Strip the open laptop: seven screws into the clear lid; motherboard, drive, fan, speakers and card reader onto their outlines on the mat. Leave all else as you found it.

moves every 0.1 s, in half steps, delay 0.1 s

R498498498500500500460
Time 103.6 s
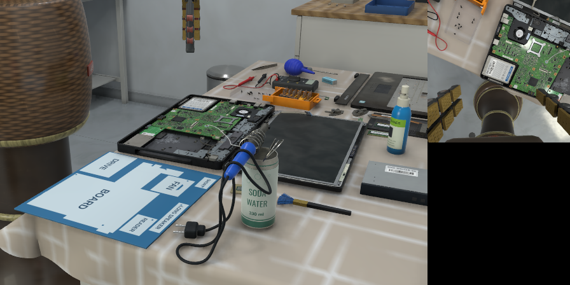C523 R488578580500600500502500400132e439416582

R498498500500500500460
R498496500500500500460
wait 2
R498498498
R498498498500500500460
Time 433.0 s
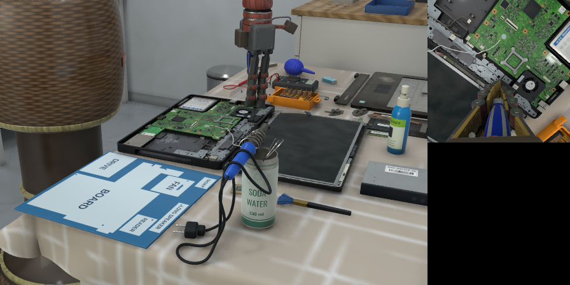C523 R526601544500600500476500597010e474444571

hold
R498498502500492500500
R498498502500454500500
R498498500500412500500
R498498500500386500500
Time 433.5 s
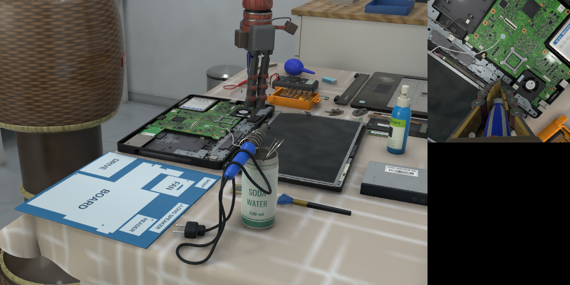C523 R526601544500600500454500589010e474445571

R498498500500380500500
R498498500500380500500
R498498500500380500500
R498498500500380500500
R498498500500388500500
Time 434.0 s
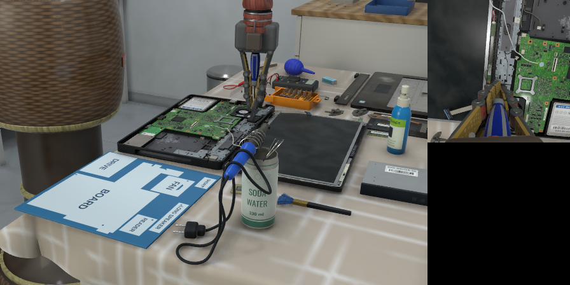C523 R526601543500600499401500514010e474445571

R498498502500426500500
R498498502e519502491
hold
hold
hold
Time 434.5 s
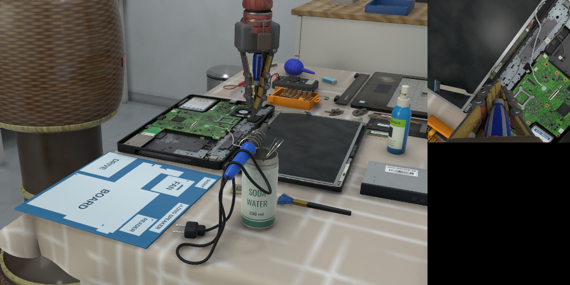C523 R526601543500600499404500472010e475444570

R498498502500454500500
R498498502500406500500
R498498502500382500500
R498498504500380502500
R500498504500380502500
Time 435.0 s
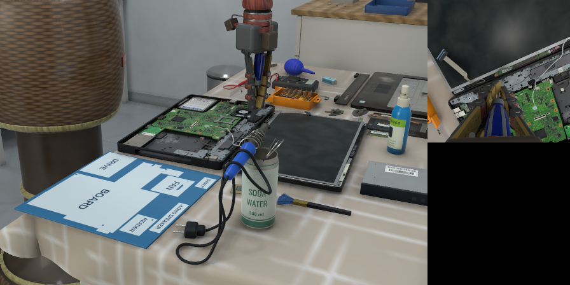C523 R526601543500600499446500416010e475444570

R500498504500380500500
R500498502500380500500
R498498502500388500500
R500498502500426500500
hold
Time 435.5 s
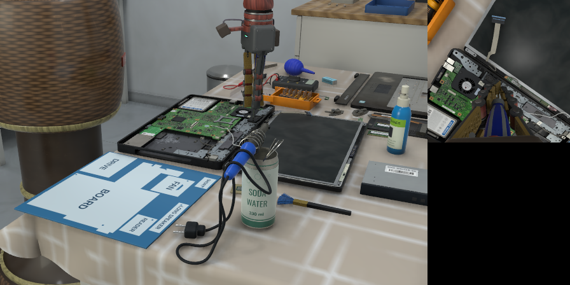C523 R526601544500600500533500406010e475444570

hold
hold
hold
hold
R496498502500494500500
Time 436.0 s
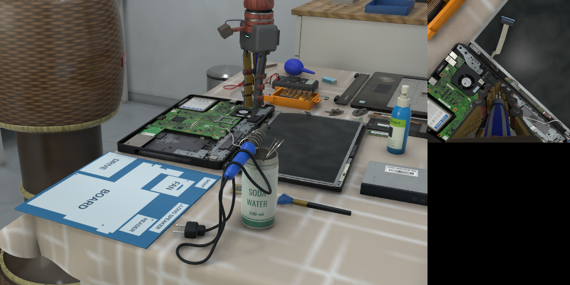C523 R527601544500600500538500408010e475444570

R496498502500454500500
R496498502500412500500
R496498504500386500500
R498496504500382500500
R498494502500380500500
